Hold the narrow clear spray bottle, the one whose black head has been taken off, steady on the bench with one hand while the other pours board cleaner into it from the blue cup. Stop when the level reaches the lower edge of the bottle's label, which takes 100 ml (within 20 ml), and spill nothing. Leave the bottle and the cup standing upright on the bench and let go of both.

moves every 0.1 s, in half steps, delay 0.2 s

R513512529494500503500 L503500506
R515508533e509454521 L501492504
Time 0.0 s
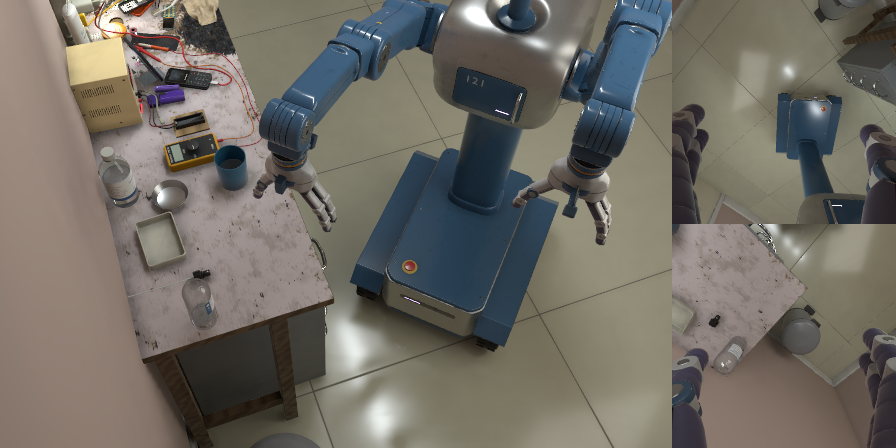C557 R488785443500600500591500458126t500425646i512574647m488574647e521754515 L604764425500600500409500542126t500575645i512426647m488426647e639719502

R516484534e499486496 L505478509e479508454
R509466519e484520466 L505460509e479492454
R507458513e481518460 L500452503e477484453
R507454513e481524457 L499446501e477484450
R508462517501500499500e481522460 L501452504e477486453
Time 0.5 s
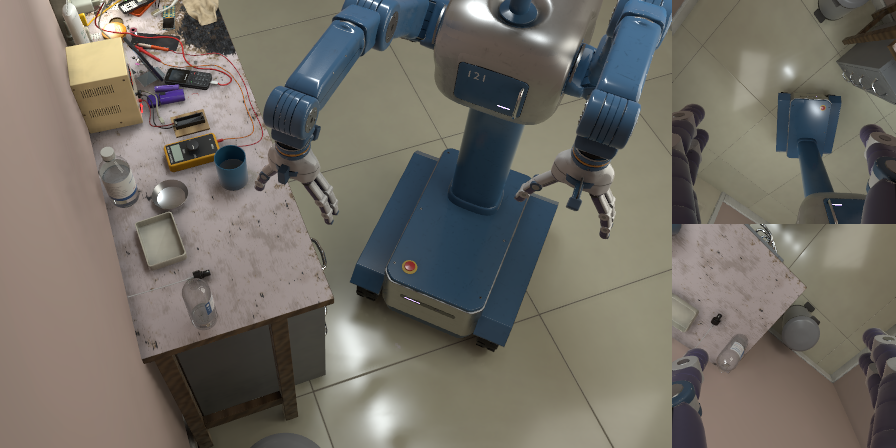C557 R489779445499600498591500458126t500425646i512574647m488574647e525736522 L604757425500600500409500542126t500575645i512426647m488426647e639713502

R509466521e483516461 L504456507e477484453
R509470521e485508467 L504462507e479482454
R509482521e487510468 L503474506e480488456
R509500519
hold
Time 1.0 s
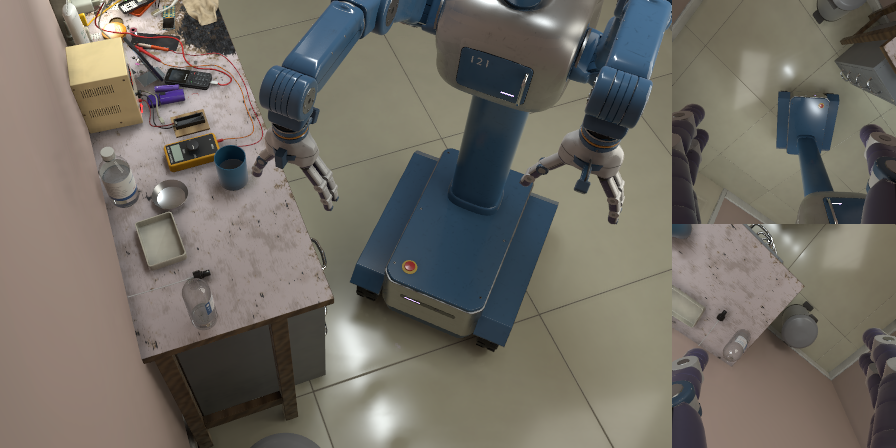C557 R489769445499600498591500458126t500425646i512574647m488574647e525724523 L604746425500600500409500542126t500575645i512426647m488426647e639702502

hold
hold
hold
hold
R511518514501504499500
R511528503499510499500
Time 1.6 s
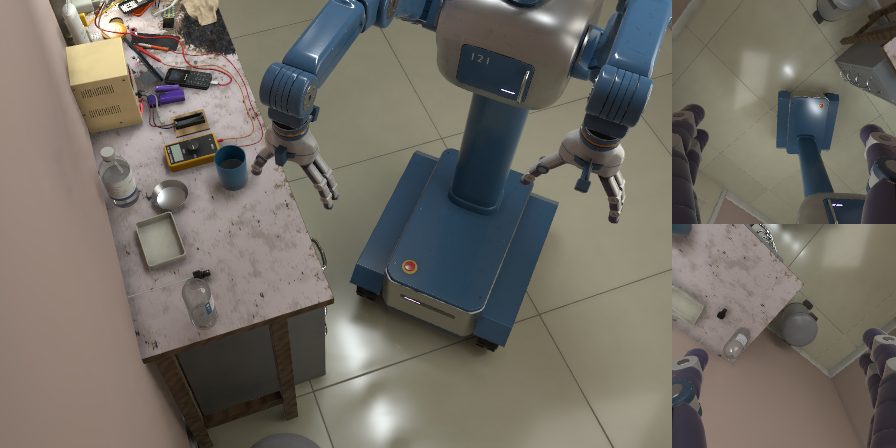C557 R489769444499600497591500458126t500425646i512574647m488574647e525723523 L604746425500600500409500542126t500575645i512426647m488426647e639701502

R513540490493516496500
R515548481489524494500
R518556469485534492500
R522560460479542489500
R524566450475550485500
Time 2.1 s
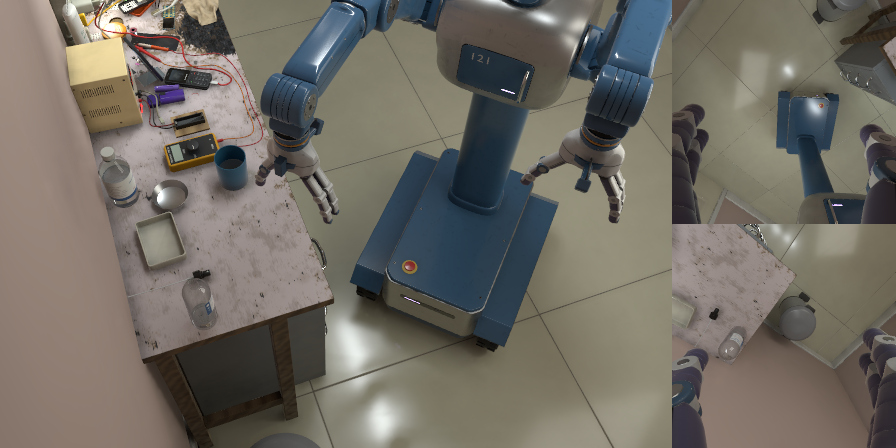C557 R490775438501600491584494446126t500425646i512574647m488574647e525726521 L604746425500600500409500542126t500575645i512426647m488426647e639701502

R524568444472558482500
R523568437468566478500
R522566433465574472500
R517560434463582466500
R512560442461588462500
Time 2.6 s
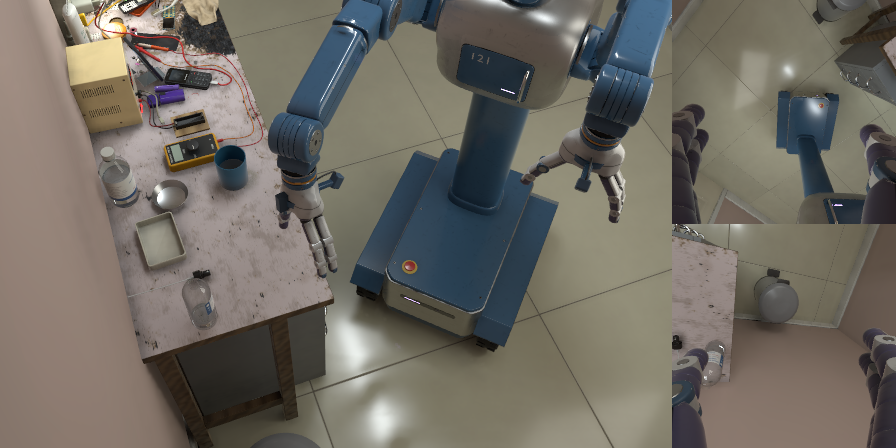C557 R495792420504594466545468416126t500425646i512574647m488574647e526729518 L604746425500600500409500542126t500575645i512426647m488426647e639701502

R504562455463592458500
R497566467463596455500
R488566484463596452500
R477566502463598452500
R467562526463598455500
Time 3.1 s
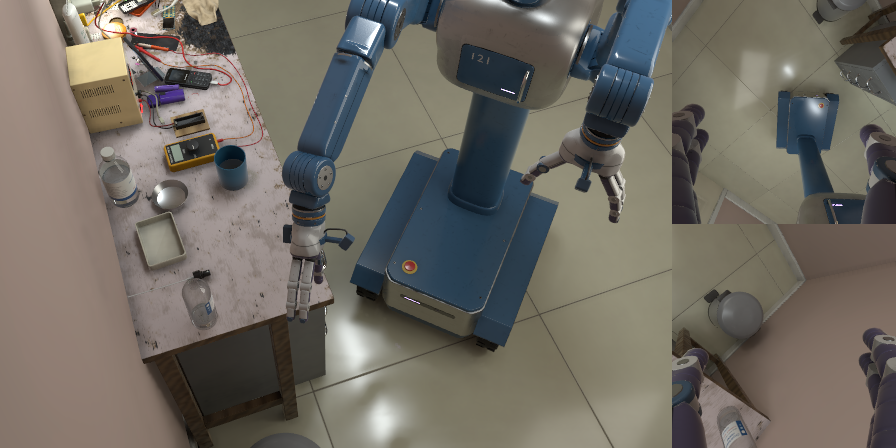C557 R495808406495578438459442430126t500425646i512574647m488574647e529731516 L604746425500600500409500542126t500575645i512426647m488426647e639701502

R460564551462598459500
R454558562457598461500
R451554574456594462500
R448552590457588466500
R448542596460580475500
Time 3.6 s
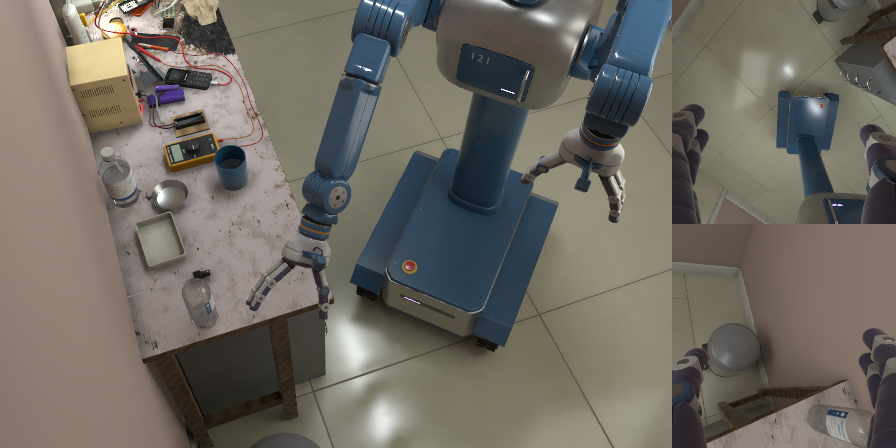C557 R484823411464563431409459511126t500425646i512574647m488574647e531733514 L604746425500600500409500542126t500575645i512426647m488426647e639701502

R453534596464574482500
R461524589469564488500
R469518581473554492500
R477512569477542497500
R483508555484532498500
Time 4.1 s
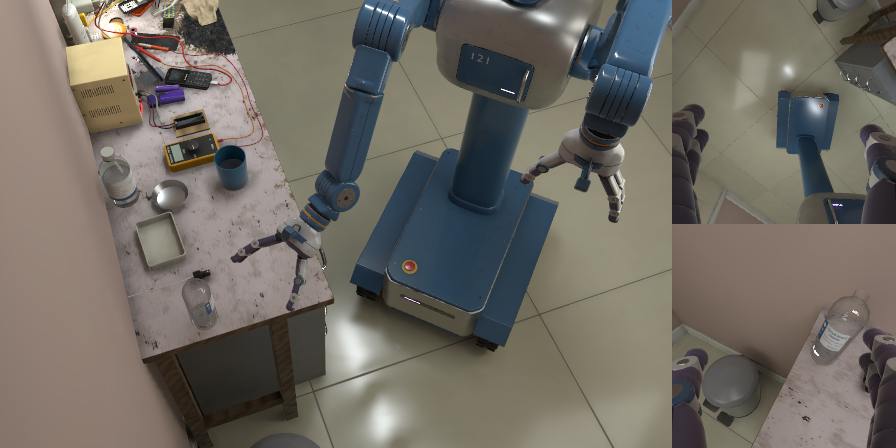C557 R471832433435552445432491572126t500425646i512574647m488574647e531735513 L604746425500600500409500542126t500575645i512426647m488426647e639701502

R489504538492520500500
R497500520496510501500
hold
hold
hold
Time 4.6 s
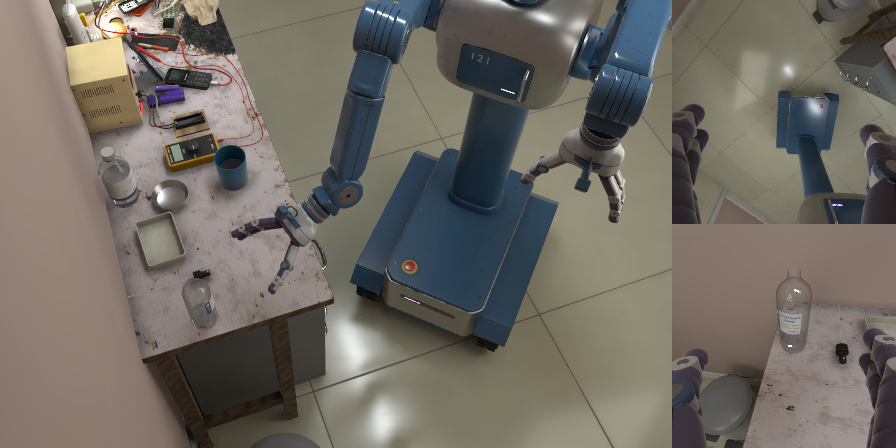C557 R468834442425548454447500585126t500425646i512574647m488574647e531736512 L604746425500600500409500542126t500575645i512426647m488426647e639701502

hold
hold
R501496507
R503496509
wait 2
R500498503t500501500i500499500m500499500 L500500506t500499500i500501500m500501500
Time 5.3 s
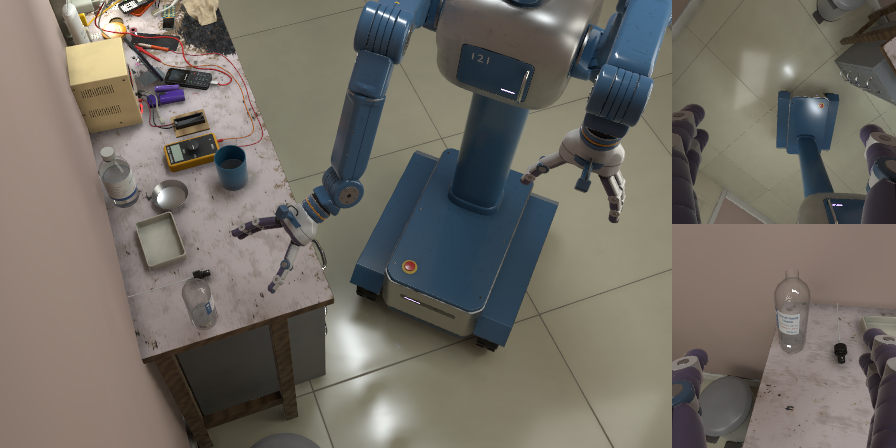C557 R468833443425548454448500585126t500425646i512574647m488574647e532735512 L604746425500600500409500542126t500575645i512426647m488426647e639701502

R493504501t500512500i500488500m500488500 L496510507500504506500t500488500i500512500m500512500
R483512500499498501500 L488522508501508510500i500512500m500512500
R475520496t500511499i500489499m500489499 L481532509502514517500t500489500i500511500m500511500
R468522495497496503500t500507499i500490499m500490499 L474542511501518521500t500493499i500511499m500511499
R463526493497496503500t500506500i500496500m500496500 L467550512502520526500t500494500i500504500m500504500
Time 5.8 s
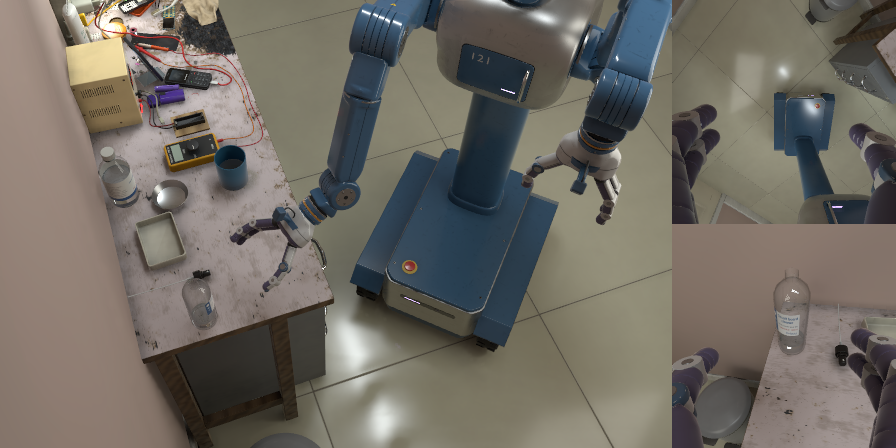C557 R464836441425547453447500585108t500437646i512561647m488561647e528738512 L601750425494600501412494547108t500563646i512438647m488438647e640701503

R462528495497496503500t500506500i500495500m500495500 L463556513502522528500t500494500i500504500m500504500
R463528493498496504500t500502501 L463560513501522530500t500498500i500503500m500503500
R466524493498496504500t500509502i500486501m500486501 L463562513498522532500t500491502i500513501m500513501
R473518495497496503500t500501500i500498500m500498500 L463560513498522532500t500499500i500503500m500503500
R477516499497496503500t500503500i500497500m500497500 L463562516496522534500t500497500i500503500m500503500
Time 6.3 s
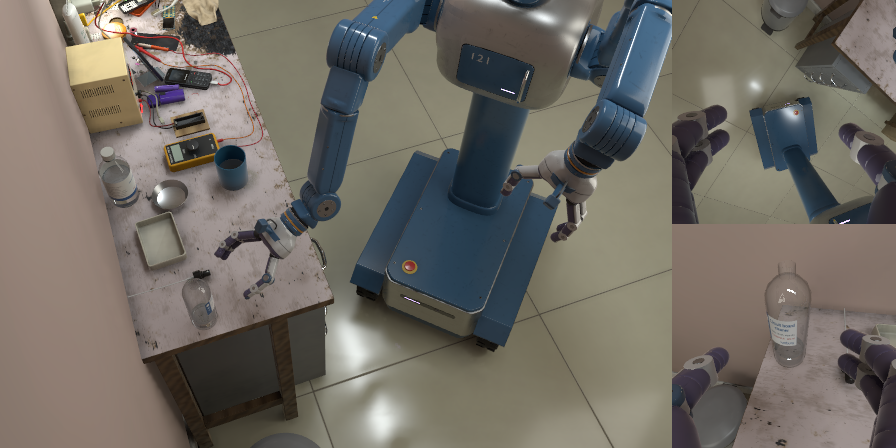C557 R455843438426544450444500583091t500445646i512552647m488552647e518747511 L590765428470595506427473562091t500555646i512447647m488447647e643700503

R482514501t500498499i500505500m500505500 L463560513495522532500t500501498i500496499m500496499
R484510501i500503500m500503500 L463560513493522531500t500501499
Rt500499499 L463562513493520531500
L463562513492518532500
L463562513491518534500
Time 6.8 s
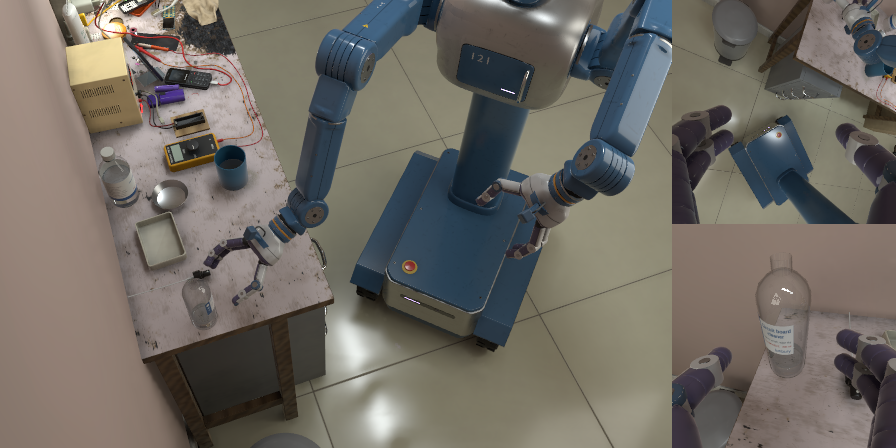C557 R450847437426543448442500582090t500446646i512552647m488552647e514753511 L579782430446584510450459576090t500554645i512448646m488448646e645702498

L463560513489518532500
L460562513488518534500
L460562513488516534500
L460566513488516534500
L461562514488514534500
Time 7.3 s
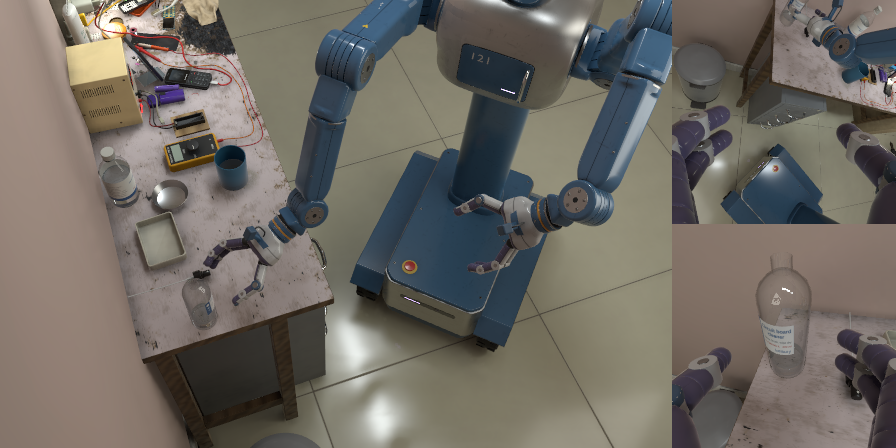C557 R450847437426543448442500582090t500446645i512553647m488553647e515753511 L568798433426566514476456586090t500554645i512447646m488447646e641709488

L460564516486514535500
L460562513483512535500
L460564513483512535500
L459564514483510535500
L459564514483508535500
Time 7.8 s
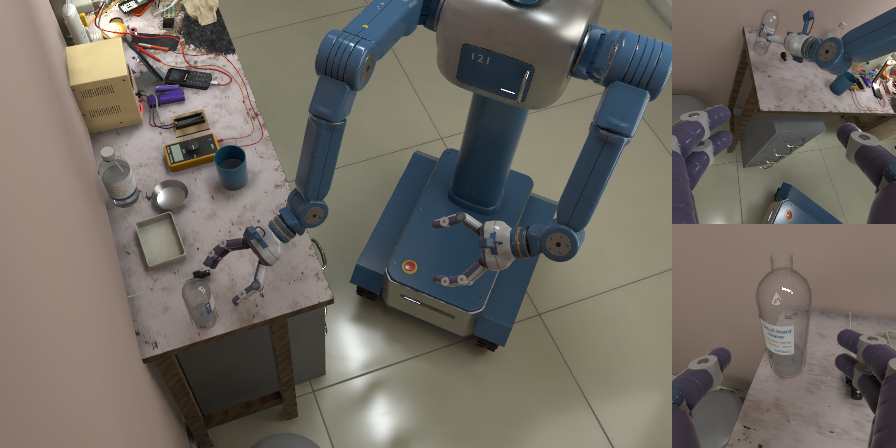C557 R450847437426543448442500582090t500446645i512553647m488553647e515752511 L557814435412544517499464593090t500554645i512447646m488447646e632723475

L459564514483508535500
L460562516483508535500
L458562517482506536500
L458562517482504536500
L460560516482502533500
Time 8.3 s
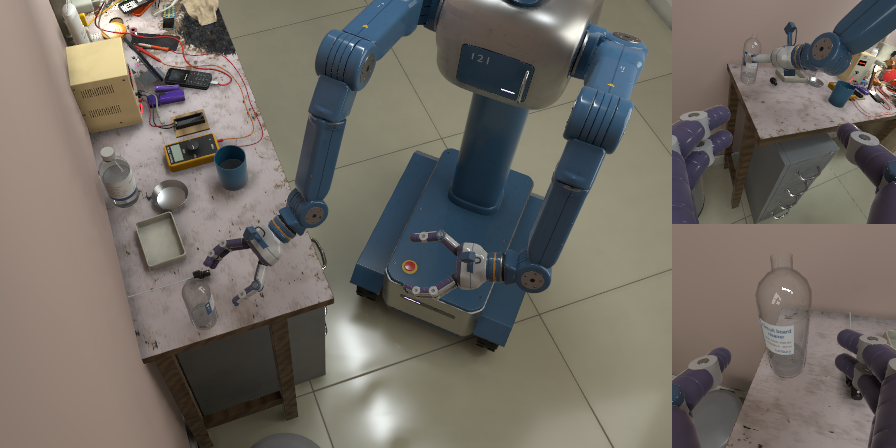C557 R450847437426543448442500582090t500446645i512553647m488553647e515752511 L546831438403519518515481597090t500554645i512447646m488447646e620746465

L463558513484502532500
L466550513485500528500
L471544513489500521500
L474536513494498511500
L478532512497498506500
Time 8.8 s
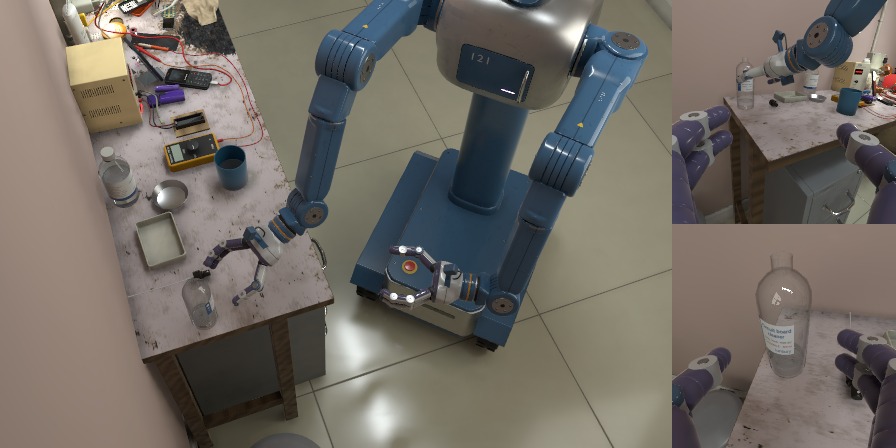C557 R450847437426543448442500582090t500446645i512553647m488553647e515752511 L536845440402496519519498598090t500554645i512447646m488447646e612772464

L484524509
L491514508
L497502506500500500500
hold
hold
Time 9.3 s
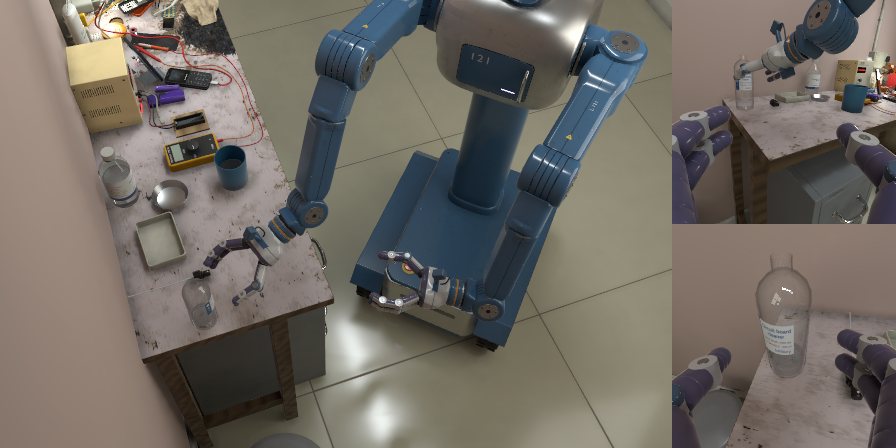C557 R450847437426543448442500582090t500446645i512553647m488553647e515752511 L532851441402494518518500598090t500554645i512447646m488447646e610780465

hold
hold
L503496506
hold
L503494506
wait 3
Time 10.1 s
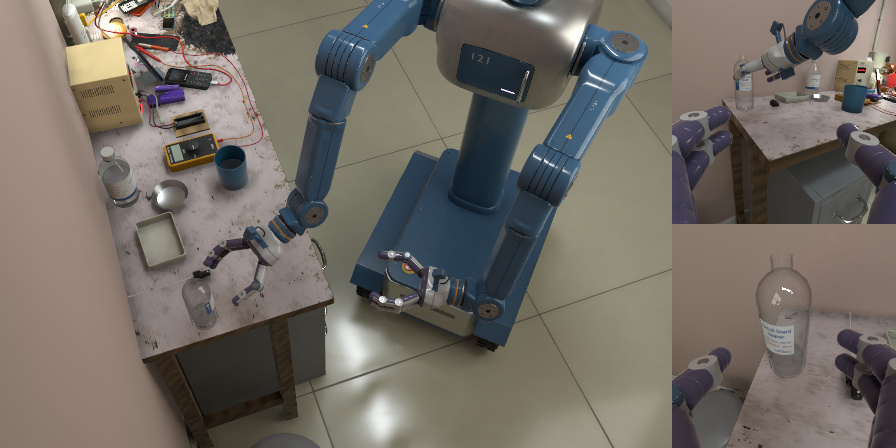C557 R450847437426543448442500582090t500446645i512553647m488553647e515753511 L532850442402494518518500598090t500554645i512447646m488447646e610779465

R489506497499500501500t500506500i500496500m500496500
R475512488
R464520482i500496500m500496500 L501498504
R458522479501500501500
R461522482t500513500i500490500m500490500
R468514486t500501501i500497500m500497500
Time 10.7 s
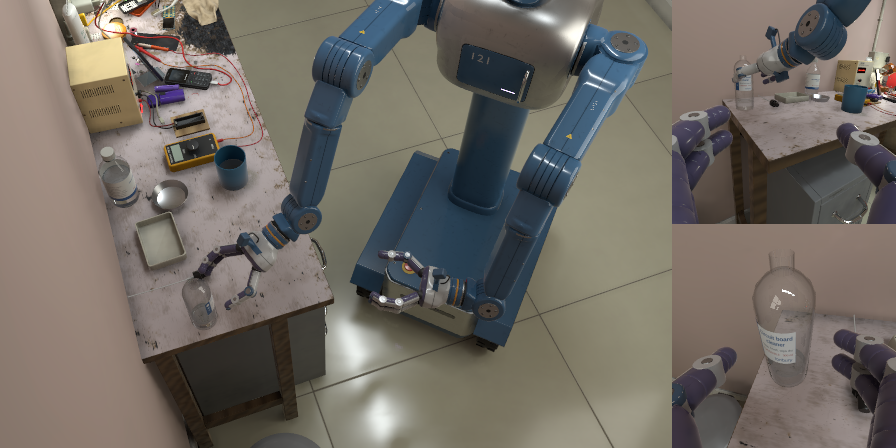C557 R444850433426542448442500582081t500451645i512549647m488549647e512761511 L532850442402494518518500598090t500554645i512447646m488447646e610780465

R476510492t500512499i500488499m500488499
R482506498t500494500i500503500m500503500
R491502505
Ri500507500m500507500
hold
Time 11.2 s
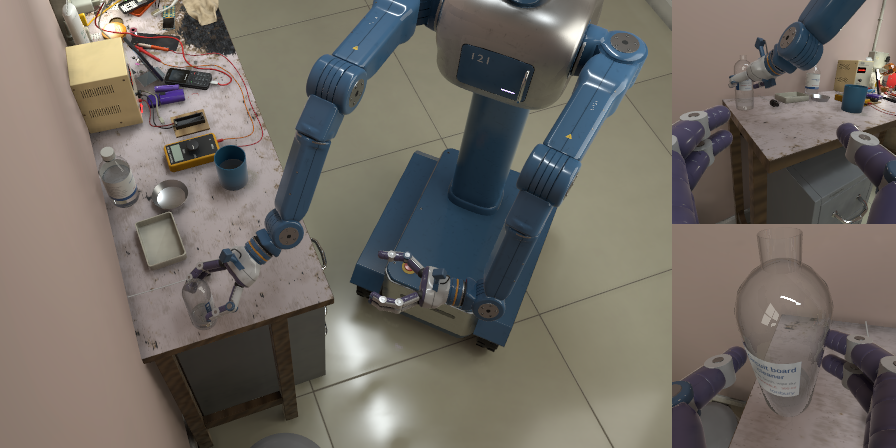C557 R437854427426542447442500581067t500457646i512542647m488542647e510770511 L532850442402494518518500598090t500554645i512447646m488447646e610780465

hold
Rt500505500i500495500m500495500
Ri500495500m500495500
Ri500495500m500495500
Rt500504500i500495500m500495500
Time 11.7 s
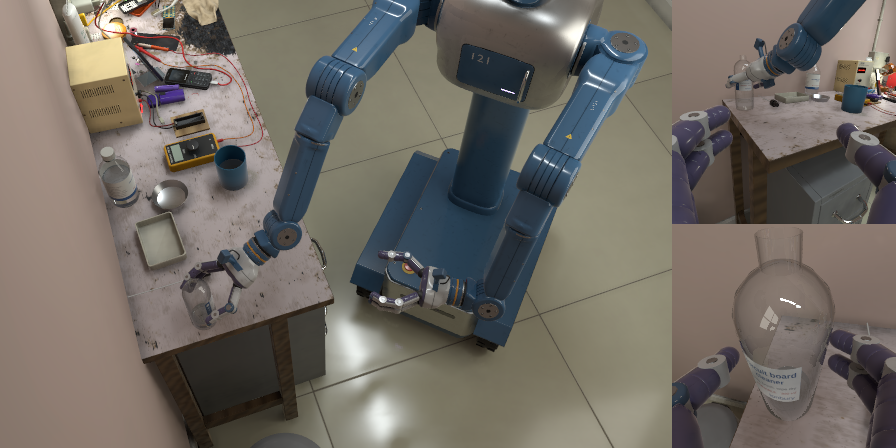C557 R437854427426542447442500581071t500455646i512544647m488544647e510770511 L532850442402494518518500598090t500554645i512447646m488447646e610780465

Rt500504500i500495500m500495500
Rt500504500i500495500m500495500
Rt500505500i500495500m500495500
Rt500505500i500495500m500495500
Rt500505500i500495500m500495500
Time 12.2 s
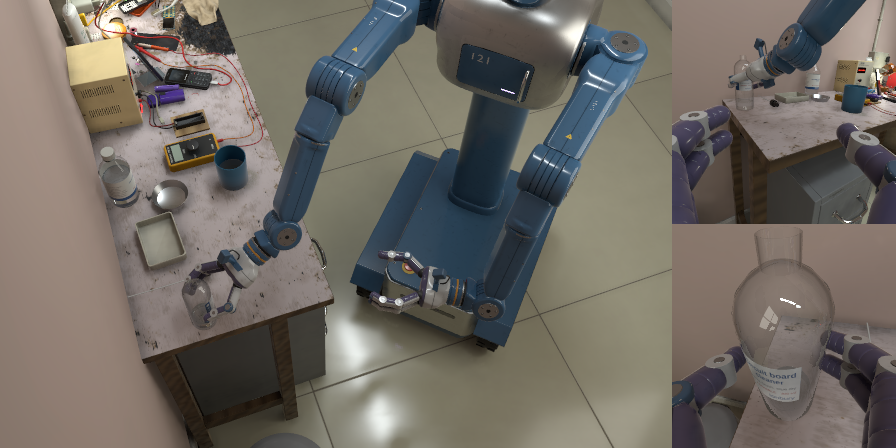C557 R437854427426542447442500581059t500461646i512537647m488537647e510770511 L532850442402494518518500598090t500554645i512447646m488447646e610780465

Rt500505500i500495500m500495500
Rt500500499i500495500m500500499
Rt500506498i500496499m500496499
Rt500513497i500492498m500491498
Rt500519496i500488497m500487498
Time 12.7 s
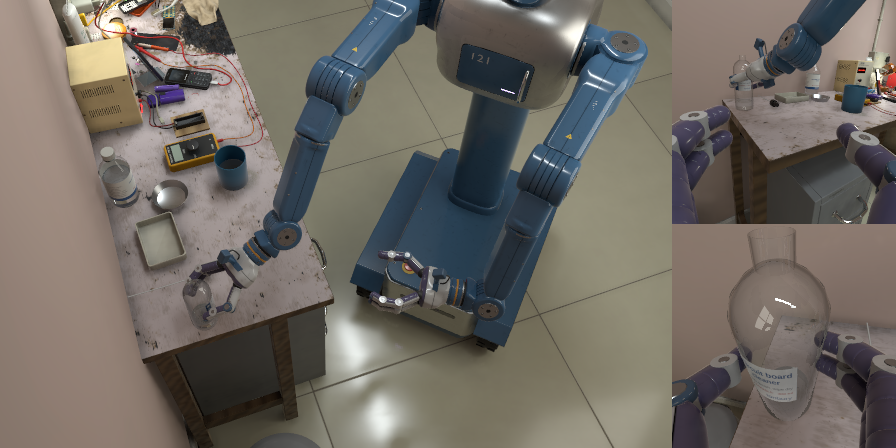C557 R437854427426542447442500581053t500464645i512533647m488534646e510770511 L532850442402494518518500598090t500554645i512447646m488447646e610780465

hold
Ri500487498m500486498
hold
hold
hold
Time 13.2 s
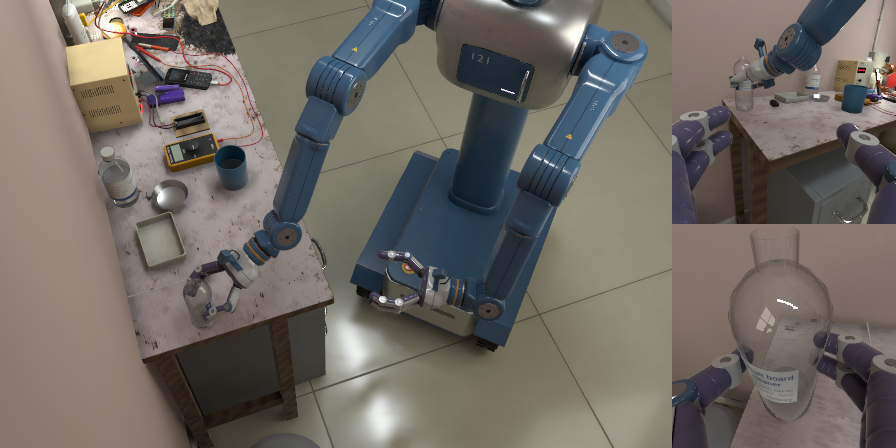C557 R437854427426542447442500581050t500466645i512532647m488534646e510770511 L532850442402494518518500598090t500554645i512447646m488447646e610780465

hold
R501498510
hold
hold
hold
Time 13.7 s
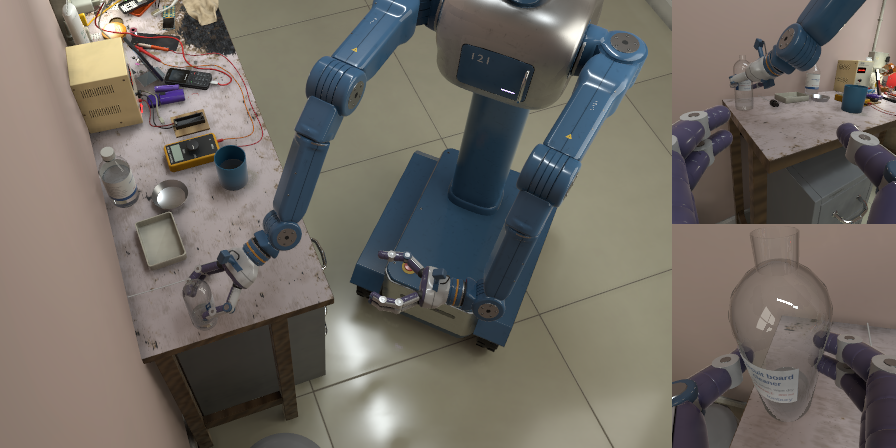C557 R437854427426542447442500581050t500466645i512532647m488534646e510770511 L532850442402494518518500598090t500554645i512447646m488447646e610780465

R503480511
R507464513
R525456521499494501500
R551460531499486501500
R572472539500480500500
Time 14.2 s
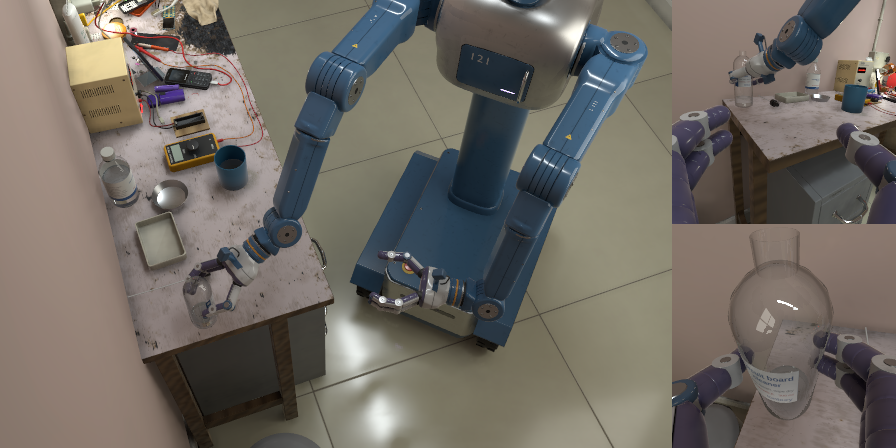C557 R439849428427542446440500580050t500466645i512532647m488534647e510763511 L532850441402494518518500598090t500554645i512447646m488447646e610780465

R587484542500476500500
R592492545500474500500
R596496547500472500500
R595498545500472500500
R596500544500472500500
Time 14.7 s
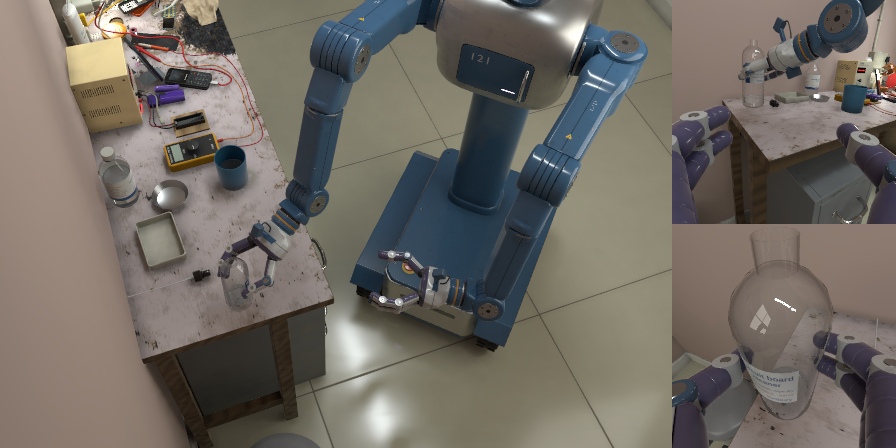C557 R461845437441542431425500566050t500466645i512532647m488534647e513747514 L532850442402494518519500598090t500554645i512447646m488447646e610780465

R594502541500472500500
R587506539500474500500
R574510535499478501500
R564518530500482500500
R545528521500486500500
